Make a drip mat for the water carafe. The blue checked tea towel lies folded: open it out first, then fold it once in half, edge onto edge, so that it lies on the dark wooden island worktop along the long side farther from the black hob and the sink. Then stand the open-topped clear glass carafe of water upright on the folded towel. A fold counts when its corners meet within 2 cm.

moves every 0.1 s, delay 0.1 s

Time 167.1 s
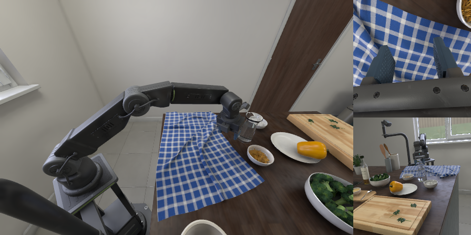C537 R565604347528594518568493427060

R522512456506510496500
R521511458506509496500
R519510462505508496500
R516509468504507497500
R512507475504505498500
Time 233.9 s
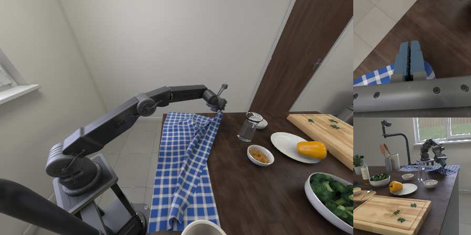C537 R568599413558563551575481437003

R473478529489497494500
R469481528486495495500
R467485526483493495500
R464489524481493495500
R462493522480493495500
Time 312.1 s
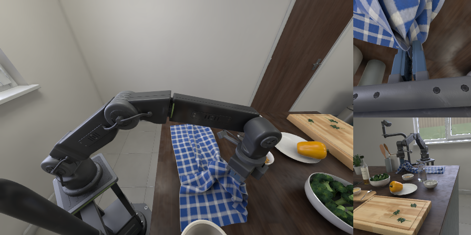C537 R550599299501600500584500555006

R492489499500511500500
R496494500500506500500
R498498500
hold
hold
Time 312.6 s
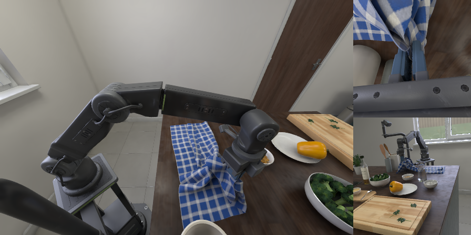C537 R546595299501600500590500543006

hold
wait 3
R505508501500493500500
R510516502500486500500
R514523504500480500500
R516526505500477500500
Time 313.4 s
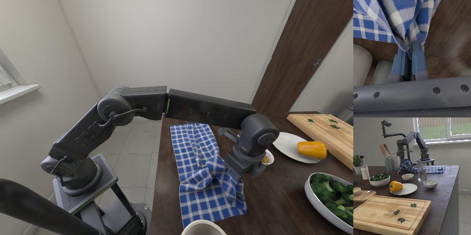C537 R550601300501600500582500558006

R515528504500475500500
R514527504500476500500
R511527503500481500500
R509528503500488500500
R505527501500494500500
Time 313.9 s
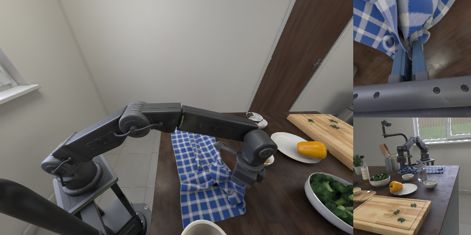C537 R557616301500600500555500583006

R503525501
R501520500
R500514500500500500534
R499508500
hold
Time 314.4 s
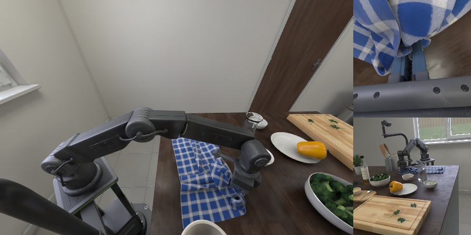C537 R557623302501600500554500584007

hold
hold
hold
hold
hold
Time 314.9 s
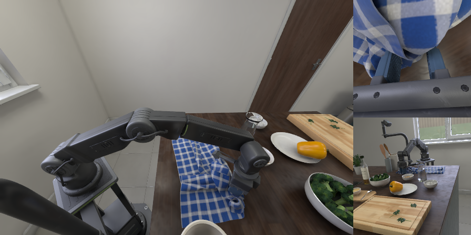C537 R557624302500600500554500584040

R501501501
R505501507
R508498513
R509486515
R507473515
R500466523500497500500
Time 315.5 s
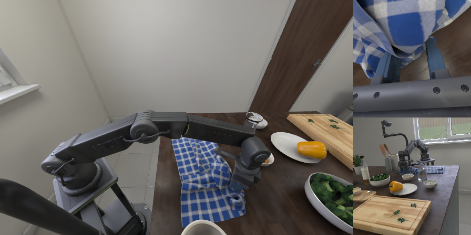C537 R560621307500600500554500584040

R493466533500493500500
R488470539500491500500
R486474542501490500500
R485476544501490500500
R485476544500490500500
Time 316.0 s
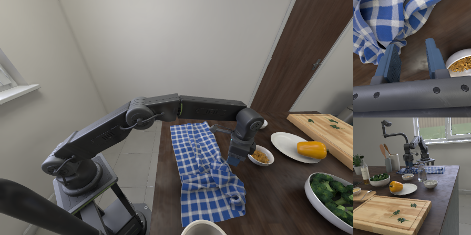C537 R555605325500600500542499591040

R485477542500491500500
R486479539500491500500
R488481535500492500500
R490483530500493500500
R492486524500495500500
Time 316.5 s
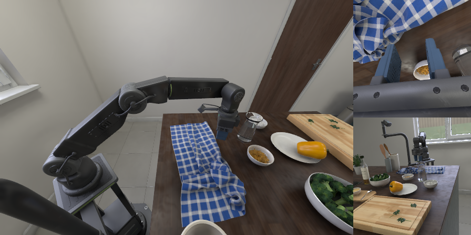C537 R548594345501600500527500596040

R494490518500496501500
R497495510
hold
hold
hold
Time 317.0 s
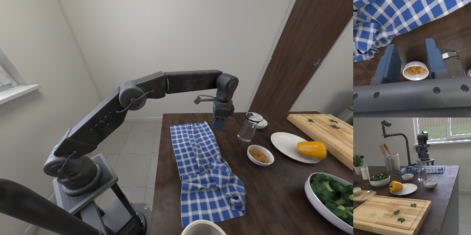C537 R546590352500600500522500597040

R505505491499512496520
R511510482498524492500
R514512477497531491500
R514512477496533491500
R514512476496533490500
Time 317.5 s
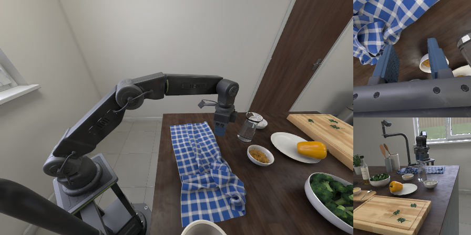C537 R552596342512599492564499577059

R513512476496533490500
R513512476496533490500
R513513476496533490500
R513512476496533490500
R512512476496533491500
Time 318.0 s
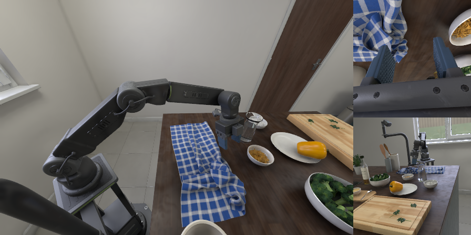C537 R558601331519595477593489534060

R512511478496533490500
R511512480496532490500
R510514482497526492500
R509517483498519494500
R509521486499511497500
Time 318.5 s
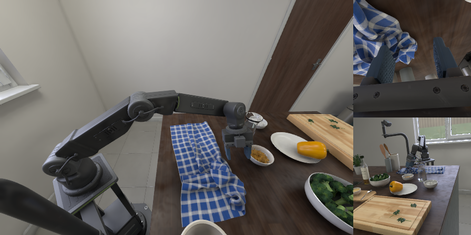C537 R564609321518591462596475487060

R508522490
R506519494
R504514496
R502508498
hold
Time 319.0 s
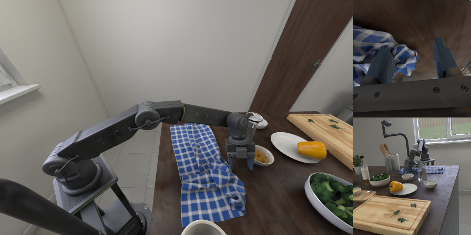C537 R567617317517591461595475483060

hold
hold
R493490505504490503484
R486480509508478507500
R479471514511468511500
R475470518513462514500
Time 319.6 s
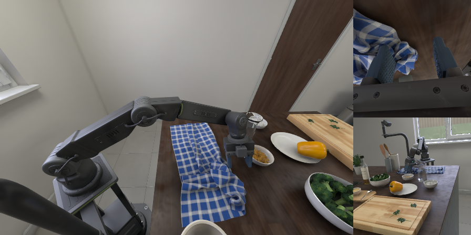C537 R563612320518594472598482502055

R475474520511458513500
R477483521507455511500
R480491522503453509500
R483495523500453506500
R484498524499453505500
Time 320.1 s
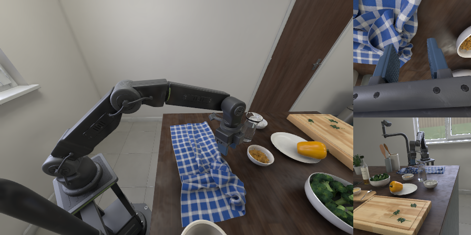C537 R551602330510599495571496571044

R483499525500452505500
R483500525500452506500
R484501525499452505500
R485502525499452504500
R485502525500452504500
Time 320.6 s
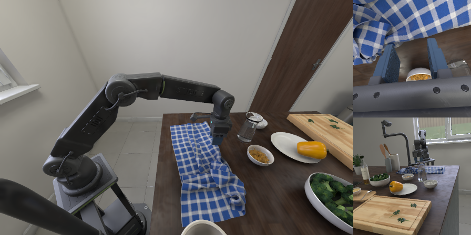C537 R542602343503600500492500600044

R486503525500453503500
R488504525500453501500
R488504526500452500500
R489505526500452500500
R489505526500452500500
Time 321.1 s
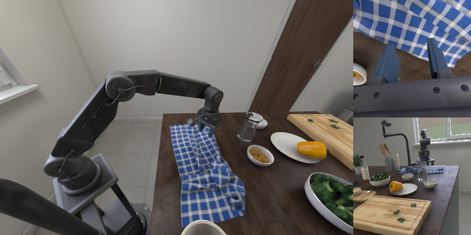C537 R535604358500600500414500552044

R489506525500452500500
R490505524500452500500
R491506524501453500500
R492506525503453503500
R492507526504453506500
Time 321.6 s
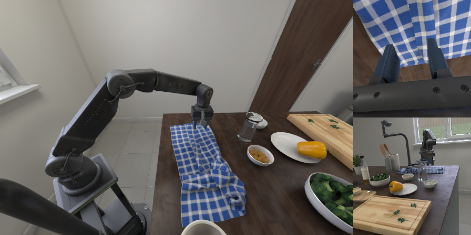C537 R530607370499600501403499477044

R492508525505453507500
R492508524506453508500
R493508522506453509500
R495509518505454510500
R495511516506459510500
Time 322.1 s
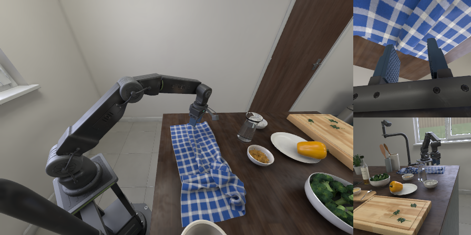C537 R526611382482598502454494411044

R495513515506465510500
R496515510506474509500
R498515505505482508500
R499509501503491505500
hold
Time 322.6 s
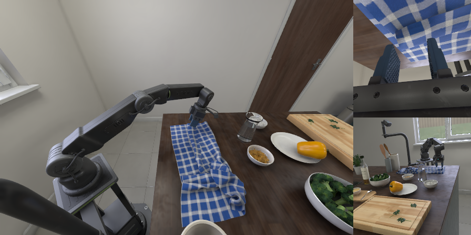C537 R524618387466594499504500400044

R500500500500500501500
hold
hold
hold
R507505497501497487494
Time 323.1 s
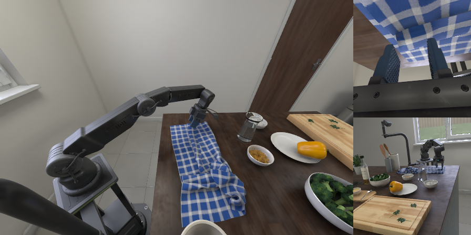C537 R524618387465594499504500400044

R512509494502493476500
R512512494502492475500
R510516496501494480500
R506516498501497488500
R502513499
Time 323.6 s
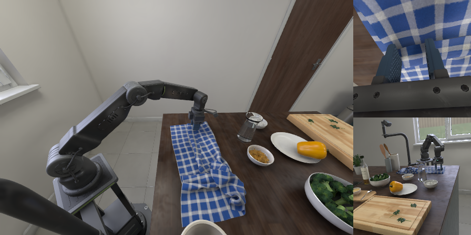C537 R529624385498600500514500401038

R500508499
R500504500
R500502500
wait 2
R500502500499500500490
R500502500499500500490
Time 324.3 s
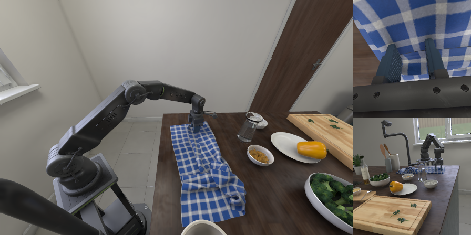C537 R529626385500600500514500401038

R500502500500500500490
hold
hold
R499502499499500501490
R499502499499500501490
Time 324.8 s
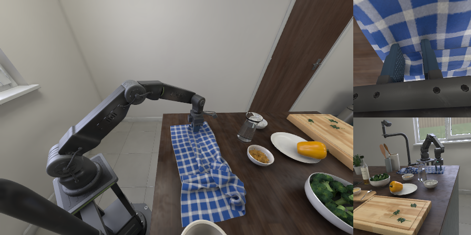C537 R529626385500600500515500401029

R500502499499500500490
R500502499499500500490
R499502499500500500490
R499502500500501501491
R500502500500501501493
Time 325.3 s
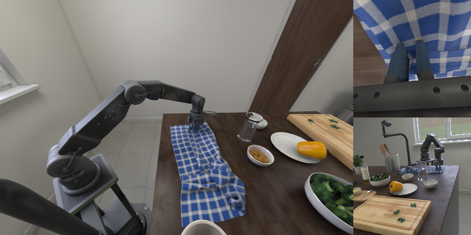C537 R529626385500600500514500401006

R500502499499500500495
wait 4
R499502500500500501500
hold
hold
hold
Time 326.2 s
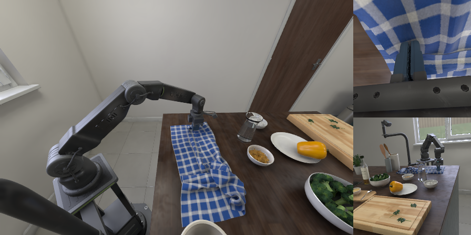C537 R529626385500600500515500401003

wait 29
R500501500
R500499500
R499495499
R498492499
R497491500
hold
hold
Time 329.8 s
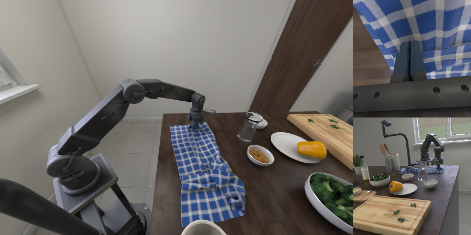C537 R528623385500600500515500401003

hold
R497493500500501494500
R494485501500501487500
R492479502500501482500
R490480501500501481500
R489482500500501481500
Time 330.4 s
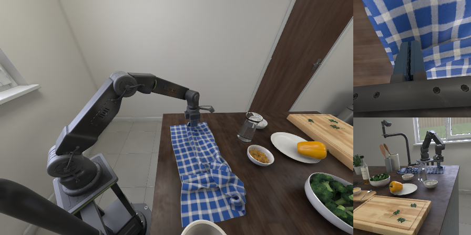C537 R526617385519598500513497401003

R489486500500501481500
R489488500500501481500
R488490500501502481500
R488491500501502481500
R487493500500501481500
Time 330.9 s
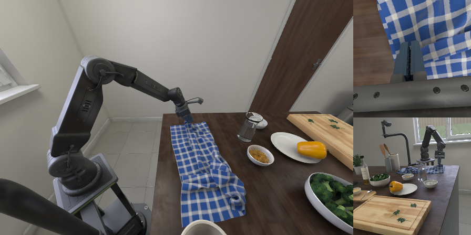C537 R519610385554584500508494401003

R486495500500501481500
R485497500501501481500
R484499500501500481500
R483502500500500481500
R484504500500500481500
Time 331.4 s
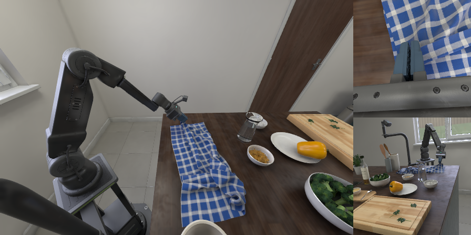C537 R510609385579561499505492400003

R485506500501500481500
R484508500501500482500
R483511500500500483500
R484510501500499486500
R488509500500500490500
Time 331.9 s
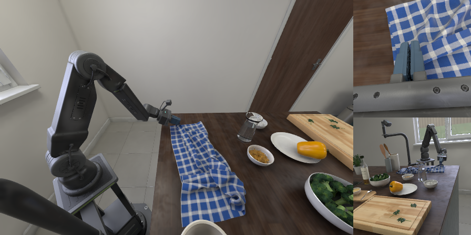C537 R503613384593536500503491400003

R494505500500500495500
R498502500500500498500
R500500500
hold
hold
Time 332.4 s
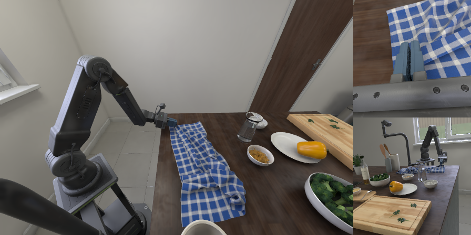C537 R500615384596529500503492400003

R506492500500500502500
R512483501500500504500
R518473501500500505500
R522468501500500506500
R526465502500500507500
R528466502500500507500
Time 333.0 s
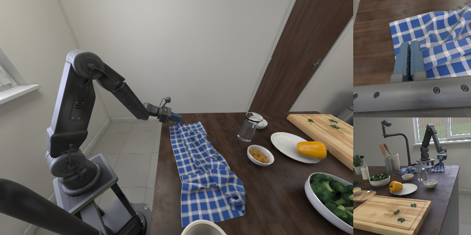C537 R508603385593537500504492400003

R530468502500500507500
R532470502500500508500
R534472502500500508500
R535474503500500508500
R537478503500500508500
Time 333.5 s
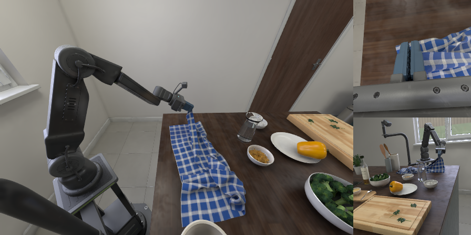C537 R525587386587550500505492400003

R538481503500500508500
R539485503499500507500
R540488503499500506500
R537492502500500505500
R531495502500500504500
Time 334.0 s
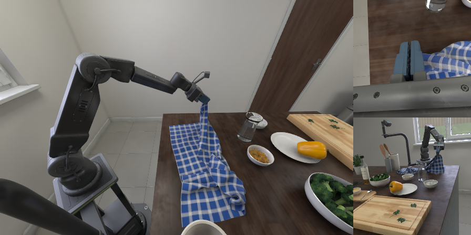C537 R546579388579561500505493400003

R524497502500500503500
R517498502500500502500
R509498501500500501500
hold
hold
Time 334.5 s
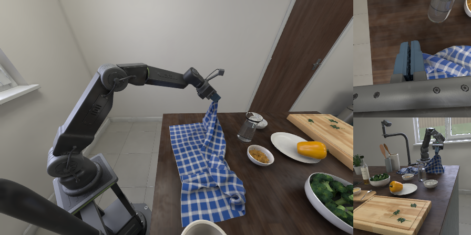C537 R555577389576565500506493400003

hold
R500500500
hold
R499500500500500495500
R497500502499500488500
R495499504500500484500
R493500505500500482500
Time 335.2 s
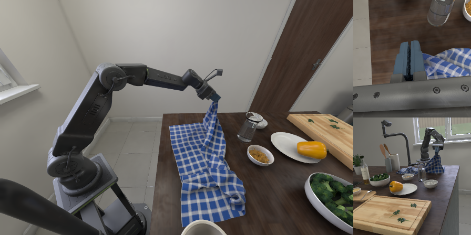C537 R554577390583556500505492400003

R493500504500500482500
R493500504500500482500
R494500504500500482500
R493501505500499481500
R493500505500499481500
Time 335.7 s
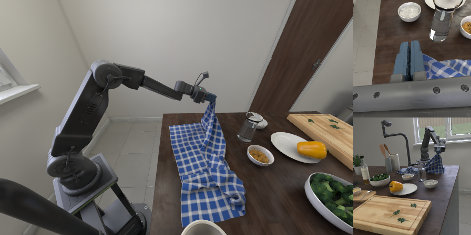C537 R550578392597523500502491400003

R493499505500500482500
R494500505500500482500
R493501504500500482500
R493501504500500482500
R493501505500500482500
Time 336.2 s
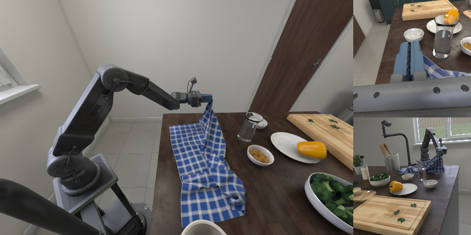C537 R547578394600493500499491400003

R492501505500500482500
R492501504500500482500
R492501504500500482500
R492502504500500482500
R494502503500500486500
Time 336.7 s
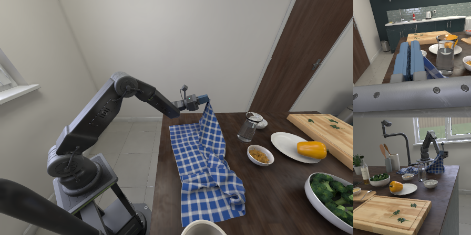C537 R543578396592462500497492400003

R497501502
hold
R500499500
hold
hold
